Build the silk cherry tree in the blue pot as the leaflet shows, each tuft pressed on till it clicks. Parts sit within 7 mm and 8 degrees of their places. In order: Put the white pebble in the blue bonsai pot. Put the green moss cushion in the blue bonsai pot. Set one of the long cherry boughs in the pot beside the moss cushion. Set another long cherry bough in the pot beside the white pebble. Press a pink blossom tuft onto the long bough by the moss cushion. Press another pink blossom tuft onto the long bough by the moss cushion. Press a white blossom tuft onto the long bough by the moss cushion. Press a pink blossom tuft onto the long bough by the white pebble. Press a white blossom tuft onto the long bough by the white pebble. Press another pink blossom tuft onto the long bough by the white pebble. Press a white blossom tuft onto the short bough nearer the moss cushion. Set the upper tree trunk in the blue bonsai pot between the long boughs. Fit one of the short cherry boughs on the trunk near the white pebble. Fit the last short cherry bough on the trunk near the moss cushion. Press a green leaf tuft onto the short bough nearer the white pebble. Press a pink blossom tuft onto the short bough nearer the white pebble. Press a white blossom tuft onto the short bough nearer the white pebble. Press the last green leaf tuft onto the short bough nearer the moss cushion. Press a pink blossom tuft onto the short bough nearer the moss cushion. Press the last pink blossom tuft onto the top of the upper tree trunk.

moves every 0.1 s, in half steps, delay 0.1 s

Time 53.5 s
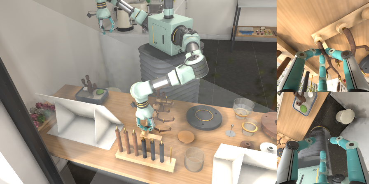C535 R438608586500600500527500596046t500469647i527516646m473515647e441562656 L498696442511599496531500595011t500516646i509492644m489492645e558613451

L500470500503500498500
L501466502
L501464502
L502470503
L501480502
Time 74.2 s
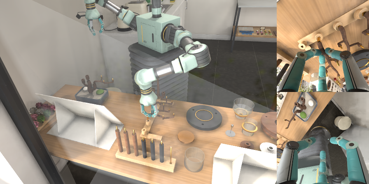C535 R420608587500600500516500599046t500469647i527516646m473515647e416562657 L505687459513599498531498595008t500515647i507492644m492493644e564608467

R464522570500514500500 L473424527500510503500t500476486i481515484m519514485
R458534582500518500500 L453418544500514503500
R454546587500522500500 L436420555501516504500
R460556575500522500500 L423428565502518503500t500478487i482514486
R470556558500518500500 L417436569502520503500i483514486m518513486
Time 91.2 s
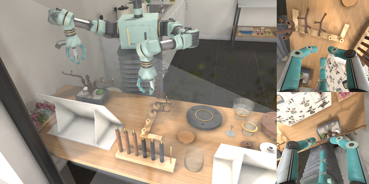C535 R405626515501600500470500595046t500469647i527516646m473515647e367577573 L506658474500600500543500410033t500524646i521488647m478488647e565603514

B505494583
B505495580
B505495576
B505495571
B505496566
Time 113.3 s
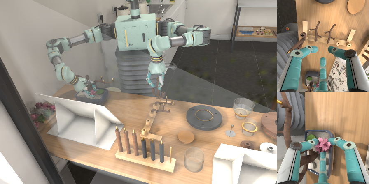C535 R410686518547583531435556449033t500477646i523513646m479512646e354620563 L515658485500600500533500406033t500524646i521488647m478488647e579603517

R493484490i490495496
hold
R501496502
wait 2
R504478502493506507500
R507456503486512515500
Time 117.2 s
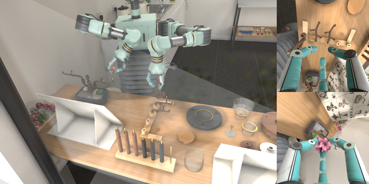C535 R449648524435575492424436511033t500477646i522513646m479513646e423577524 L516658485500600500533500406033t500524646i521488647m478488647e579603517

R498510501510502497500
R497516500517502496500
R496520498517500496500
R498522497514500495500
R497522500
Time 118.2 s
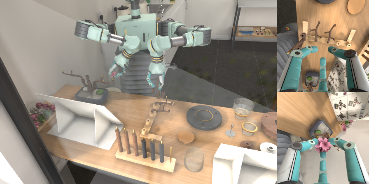C535 R449656524437578502422437505033t500477646i522513646m479513646e421584522 L516658485500600500533500406033t500524646i521488647m478488647e579603517

hold
hold
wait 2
Rt500509496i484493492m517493492
R497498502t500513495i480490490m521491490
R497504502i479490490m521490490
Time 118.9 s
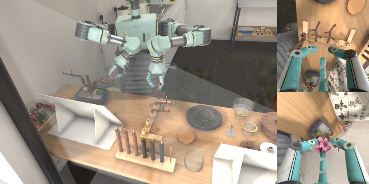C535 R449657524437578502422437505032t500478646i522513646m479513646e421585521 L516658485500600500533500406033t500524646i521488647m478488647e579603517

R497510502t500512495e497518495
R500516503
R500514503
R500510503
hold
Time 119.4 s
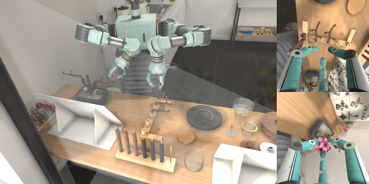C535 R449660524437578502422437505031t500479646i522513646m479513646e421588520 L516658485500600500533500406033t500524646i521488647m478488647e579603517

hold
hold
hold
R498500501t500507497i485492493m516492493
Rt500503499i494498498m506498498
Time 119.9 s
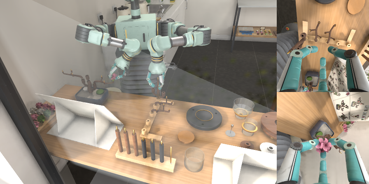C535 R449660524437578502422437505031t500480645i522514646m479513646e421588520 L516658485500600500533500406033t500524646i521488647m478488647e579603517

R497494502t500500499i500501500m500501500
Rt500499500i501502500m498502500
R497494502t500497500i502502500m498502500
R501492502t500496500i503502500m497502500
R511480502t500491501i507502500m494502500
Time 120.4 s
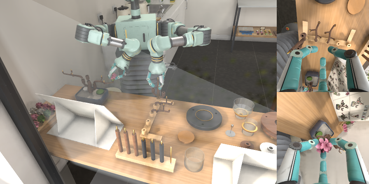C535 R448660524437578502422437505037t500478645i524516646m477515647e421588520 L516658485500600500533500406033t500524646i521488647m478488647e579603517

R521468502t500491501i505501500
R524458503i502500500
R517452500m499500500
R498440497499498498500
R471428491498498497500t500499500
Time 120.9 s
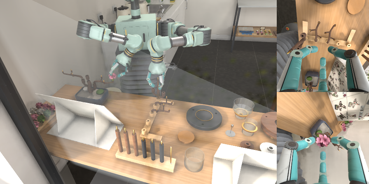C535 R452653523437578502422437505051t500468646i529517646m471517647e424582522 L516658485500600500533500406033t500524646i521488647m478488647e579603517

R441422483497496492500
R415422475495496493500
R393430468495494493500e395446566
R384440465495494493500e392460570
R379450461494494492500e391474571
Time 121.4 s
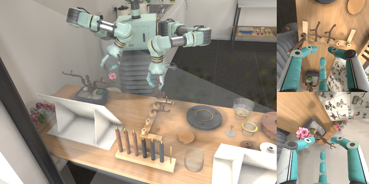C535 R437636517441581498419441504051t500467646i529517646m471517647e403566536 L516658485500600500533500406033t500524646i521488647m478488647e579603517

R378458460494494492500e399484572
R376466458494494492500e405496570
R375472459494492492500e411506568
R375478459494492492500
R374482458493492493500
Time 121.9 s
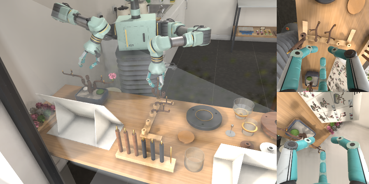C535 R412629508447584493415447502051t500467646i529517646m471517647e384565549 L516658485500600500533500406033t500524646i521488647m478488647e579603517

R374488458493494493500
R374490458494494492500
R375494456494494492500
R375498456493492490500
R375504456493492490500
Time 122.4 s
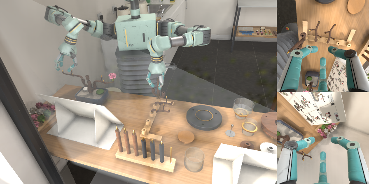C535 R383626497454588486412453499051t500467646i529517646m471517647e369570562 L515658485500600500533500406033t500524646i521488647m478488647e579603517

R375508456493492490500
R377514455494492492500
R378518457493492493500
R380526456494492492500
R383532456493494490500
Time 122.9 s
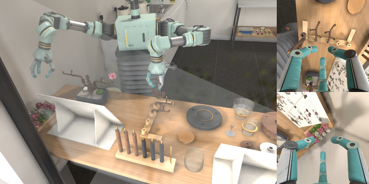C535 R355629486462590480408461496051t500467646i529517646m471517647e360580567 L515658485500600500533500406033t500524646i521488647m478488647e579603517

R386540454493494490500
R391548455494494492500
R403560457494492492500
R414570458494492492500
R433586462493494493500
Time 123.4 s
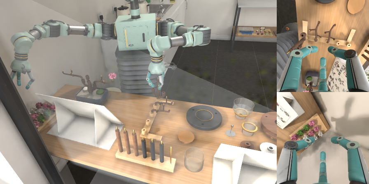C535 R329640475471592475406468492051t500467646i529517646m471517647e361590559 L515658485500600500533500406033t500524646i521488647m478488647e579603517

R450600467494494495500
R477614475495494493500
R503622483494494492500
R530622493494494492500
R544612503495494493500
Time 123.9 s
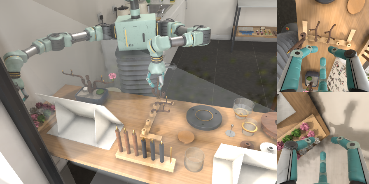C535 R318663467478593471404474489051t500467646i529517646m471517647e366607547 L515658485500600500533500406033t500524646i521488647m478488647e579603517

R552592507497496495500
R549570509497496495500
R540546508
R529530506
R516514506499500498500
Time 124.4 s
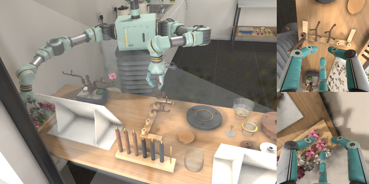C535 R327684468483593468404477486051t500467646i529517646m471517647e361615553 L515658486500600500533500406033t500524646i521488647m478488647e579603517

hold
R505498504
hold
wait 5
R505494504
hold
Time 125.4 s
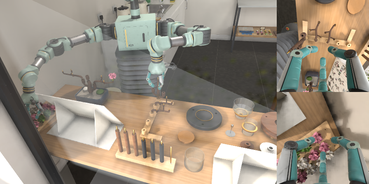C535 R329687468484593468403478486051t500467646i529517646m471517647e360616554 L515658485500600500533500406033t500524646i521488647m478488647e579603517

R505494504
hold
hold
R505514504m501499499
R508532501t500503500i496497499m505497499
R508552501500498500500t500502500i498498500m501499500
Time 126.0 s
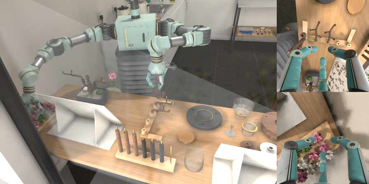C535 R329687468484593468403478486051t500467646i529517646m471517647e360616554 L515658485500600500533500406033t500524646i521488647m478488647e579603517

R507558500t500502499i497498499m503498499
R504554502t500500501i501500500m499500500
R504544502t500500501
R503524505i501501501
hold
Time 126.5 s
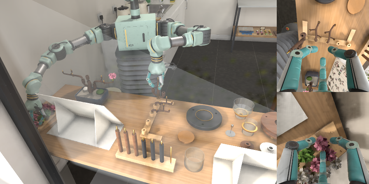C535 R330700468484593468403478485046t500469647i527515646m473515646e362624551 L515658485500600500533500406033t500524646i521488647m478488647e579603517

hold
hold
hold
Rt500506500i496497500m503498501
hold
Rt500506500i495497500m504498500
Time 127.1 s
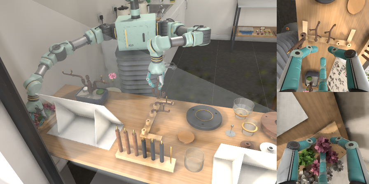C535 R330701468484593468403478485040t500473647i525514647m475514647e362624551 L515658485500600500533500406033t500524646i521488647m478488647e579603517

Rt500506500i495497500m505497500
Rt500503499i497498499m504498499
Rt500505498i493496497m508495497
Rt500506497i492495496m508495496
Ri493496497
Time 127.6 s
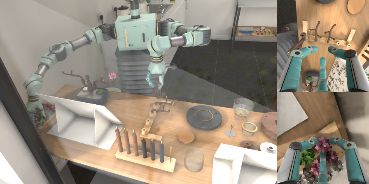C535 R330701468484593468403478485036t500475647i523513647m476514647e362624551 L515658485500600500533500406033t500524646i521488647m478488647e579603517

hold
Rt500505498
R504488502t500507497i491495496m510494496
R504476502
R496462501500502500500
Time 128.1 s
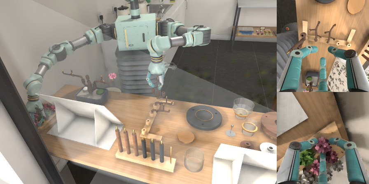C535 R330701468484593468404478485036t500476646i523513646m476514646e362624552 L515658485500600500533500406033t500524646i521488647m478488647e579603517

R484452499500504500500
R464442498501506502500
R450428499501510502500
R441412508501512502500
R446394521498516501500
